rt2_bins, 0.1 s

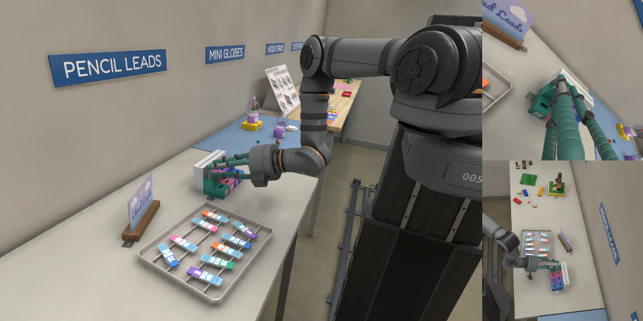R -17 -563 911, 1 -94 -34, -1 -34 94, 30. Base. Camera 639 -190 1293, -83 -36 -43, -43 90 5

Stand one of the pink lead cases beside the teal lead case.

0 130 132 130 127 124 124 195 128 128 128
